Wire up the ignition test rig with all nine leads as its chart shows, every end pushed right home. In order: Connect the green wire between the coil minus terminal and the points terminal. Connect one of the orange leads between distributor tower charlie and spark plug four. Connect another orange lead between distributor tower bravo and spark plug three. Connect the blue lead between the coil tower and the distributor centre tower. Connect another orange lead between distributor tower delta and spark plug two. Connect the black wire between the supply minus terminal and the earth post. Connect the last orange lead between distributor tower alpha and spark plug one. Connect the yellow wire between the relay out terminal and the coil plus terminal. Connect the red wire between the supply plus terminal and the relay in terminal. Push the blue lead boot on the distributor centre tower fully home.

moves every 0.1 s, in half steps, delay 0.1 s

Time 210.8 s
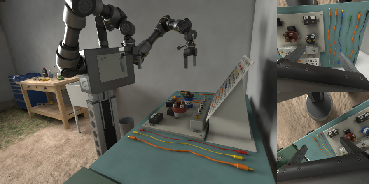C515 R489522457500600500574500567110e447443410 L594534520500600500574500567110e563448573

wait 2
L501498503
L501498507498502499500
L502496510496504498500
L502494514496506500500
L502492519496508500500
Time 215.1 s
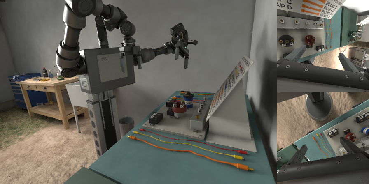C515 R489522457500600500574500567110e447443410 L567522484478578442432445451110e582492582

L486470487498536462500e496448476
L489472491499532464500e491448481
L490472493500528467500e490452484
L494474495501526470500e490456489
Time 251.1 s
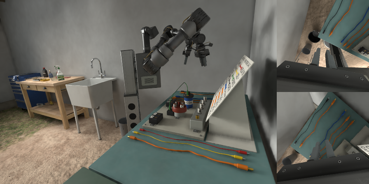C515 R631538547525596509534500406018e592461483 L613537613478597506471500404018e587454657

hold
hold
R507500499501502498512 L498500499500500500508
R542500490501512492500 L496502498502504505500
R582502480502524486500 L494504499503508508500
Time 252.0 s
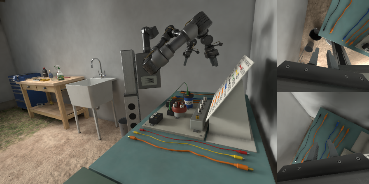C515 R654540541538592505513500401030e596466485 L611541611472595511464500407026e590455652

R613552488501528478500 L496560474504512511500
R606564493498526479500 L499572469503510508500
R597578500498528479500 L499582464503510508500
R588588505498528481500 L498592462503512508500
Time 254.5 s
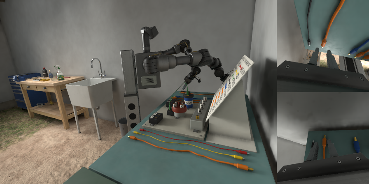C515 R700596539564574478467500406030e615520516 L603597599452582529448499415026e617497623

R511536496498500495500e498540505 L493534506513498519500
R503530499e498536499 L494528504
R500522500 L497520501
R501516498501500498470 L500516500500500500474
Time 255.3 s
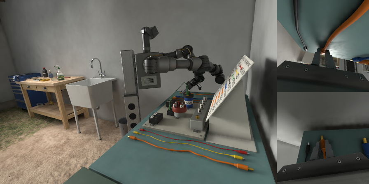C515 R703606538567571477467500406015e614530517 L602606600439571536449500414015e618509612

hold
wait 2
R489478495501506507500 L500462496496502494500
R477452487505512513500 L502420490491506487500
R464428477509518519500 L501388483486508478500
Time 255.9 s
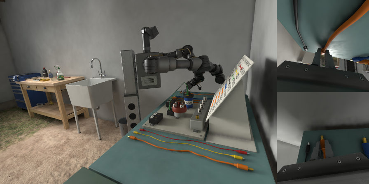C515 R702605538566572476466500406014e614529517 L602604600440571536449500414014e618507613

R449422468513524526500 L495382478483508475500
R435422464517530530500 L494382469480510471500
R429424459520534533500e499430469 L496386461476512467500
R420424459524536535500e494416464 L493390453475512464500
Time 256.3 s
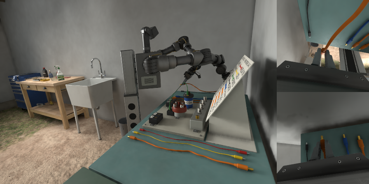C515 R693590532549583474451501413014e615516512 L602581595456585530443500418014e613484624

R413422460525538536500e488408459 L490396445472512465500
R408422460528540535500e483412446 L491404439471512467500
R411426464530540531500e479418435 L494416431471512467500
R414430467532540530500e473422424 L499430425473510468500
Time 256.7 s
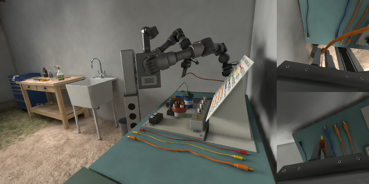C515 R676575524523595480430502428014e614499502 L600559585482597515436500423014e602465632

R416434473534542527500e467430417 L500442419472510470500
R420436479537542526500e463440408 L504456414471510472500
R424440483538542522500e460454400 L508468411471510472500
R433446487538542517500e454466393 L514480412470510473500
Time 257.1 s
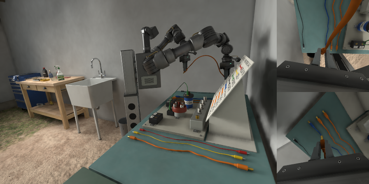C515 R660561518502600500413501452014e607485485 L600547568505600496431500428014e595457631

R441452491539542516500e448480386 L517488409470510473500
R448456494539542511500e447496386 L522494409472508474500
R455458497540544509500e446518381 L524496408472508474500
R464464497540544505500e447538384 L526496409473506477500
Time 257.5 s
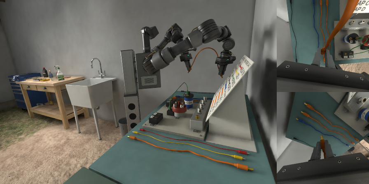C515 R647551516496596527402501480014e598480462 L604544550522595476426500433014e594456625

R472468498540542503500e449558389 L527496411472506479500
R483474499540542499500 L528498418472506479500
R492478499539544496500 L530496426472506479500
R498482499534540493500 L526496437478506481500
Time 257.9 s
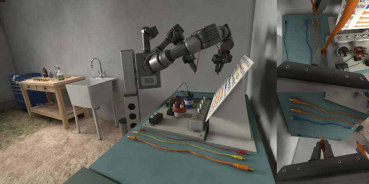C515 R642545516506585552401501510014e588490440 L609543532535584458423500436014e596460616

R501486498529534494500 L521496448481504485500
R503492499520524494500 L514498465486502487500
R503496499514516498500 L509500480491502491500
R502496501507508499500 L504500491
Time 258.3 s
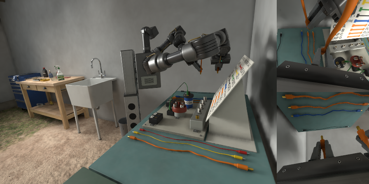C515 R642542515524573564406500535014e579500428 L614542521543573446421500438014e599464611

L503500499498500499500
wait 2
R500500500
hold
B500500497
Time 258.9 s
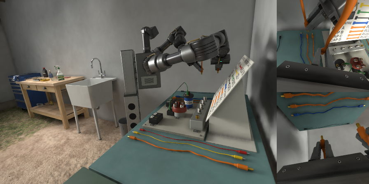C515 R642542515526571566407499538014e578501427 L614542519544571445421500439014e599465611

B500500489
B500500477
L497500497 B500500464
R497500497 B500500452
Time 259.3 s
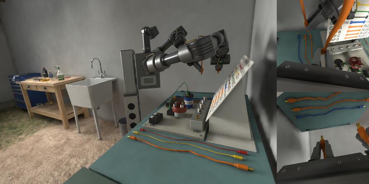C515 R640542509529571564409499542014e573501425 L612542515541571442418500442014e601465608

B500500442
R497500497 L499498497 B500500434
L498498499 B500500428
R498498499 B500500424
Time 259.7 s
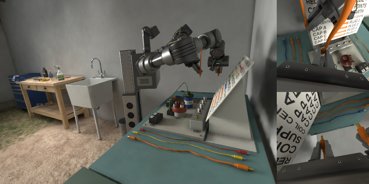C515 R627542486540571558418499557014e549502415 L601542496530571436409500458014e606465592

L498500499500502500500 B500500423
B500500422
B500500424
B500500430
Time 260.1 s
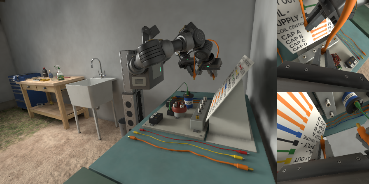C515 R605542460553571547434499575014e513502410 L583542476514571431402500480014e610465568

B500500434
B500500443
B500500452
B500500465
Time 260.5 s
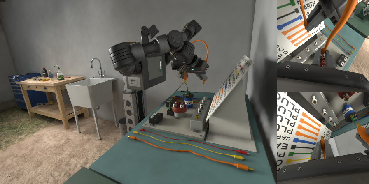C515 R584542443561571537449499586014e482502411 L564542463501571430400500499014e608465548

R503500503 L503498503 B500500476
B500500488
R505500504 L505500504
hold
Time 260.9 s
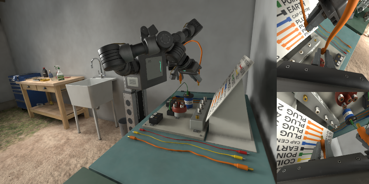C515 R576542439563571533454500589014e470502414 L558542460497571430400500505014e607465540

L502500501500498500500
hold
hold
hold
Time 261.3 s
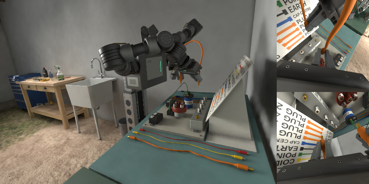C515 R577542439563571533454499589014e471502414 L558542460497571430400500504014e606465540

hold
hold
hold
hold
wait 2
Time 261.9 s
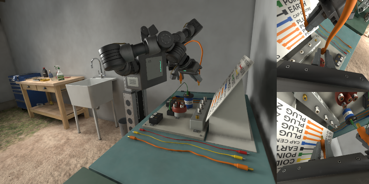C515 R577542439563571533454499589014e471502414 L558542460497571430400500504014e606465540

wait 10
R505538502 L503538503
R509576504500498500500 L506576505500498500500
R510598502 L507596503
R506594501 L506592501
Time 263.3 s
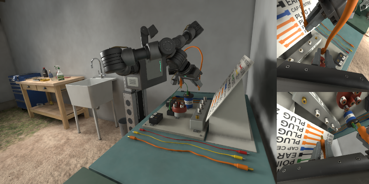C515 R578552440562571534453499588014e472505413 L559552461498571429400500503014e607469537

R504582502498500499500 L501584503e505558465
R501568503 L501568503e504548473
R498552504 L498552504e502536481
R499536502 L499536502e501526487
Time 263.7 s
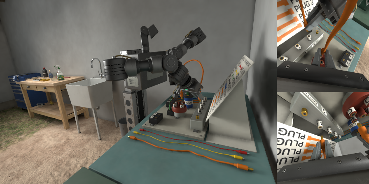C515 R579568440562571533453500588014e473514412 L560568461498571430400500503014e609481530

R500518500 L502520501e501512494
R500510500 L500510500
hold
hold
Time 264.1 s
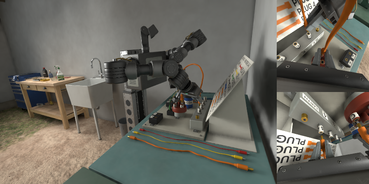C515 R578572440562571533453500588014e473517412 L560572461498571430400500503014e609485528

R500500500
hold
L500500500499500502500
hold
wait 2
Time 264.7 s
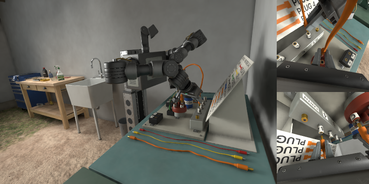C515 R578572440562571533453500588014e473517411 L560572461498571429400500503014e609485528

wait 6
R499508502 L500510500
R499518502 L500518500
R500522500 L500522500
R500520500e502504501 L500518500
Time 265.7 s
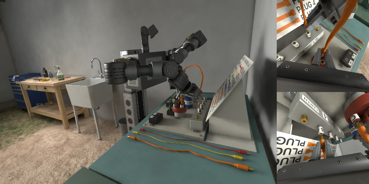C515 R578574440562571533453500588014e473518411 L560574461498571429400500503014e609487527

R500514500 L500514500
R499510502 L500510500
L500508500
hold
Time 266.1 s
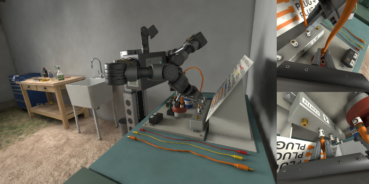C515 R578576440563571533453501588014e473519411 L560576461498570429400500503014e610489526

hold
hold
R499510502 L502508501
R499516502 L502514501
R499522502 L502518501
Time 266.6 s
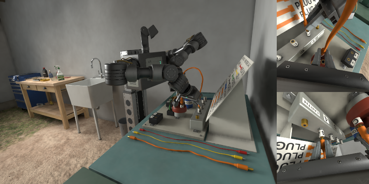C515 R578577440563570533453501588014e473519411 L560577461498570429400500503014e610490526

R499522502501498503500 L502522501
R499522502 L500524500
R502524501 L500524500
hold
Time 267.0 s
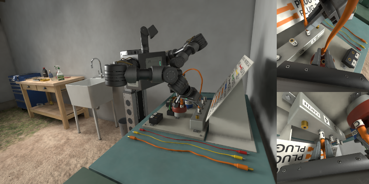C515 R578578440563570533453501588014e473521411 L560579461498569428400500503014e610492526

hold
R499508502 L502510501
R499502502501500503510 L501504503506500501510
R499502502501500503508 L501502503504500500508
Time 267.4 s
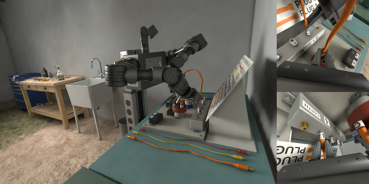C515 R578579440563570533453501588014e473521411 L560579461498569428400500503014e610492526

hold
hold
R500496500 L501496503
R490484493 L500484513
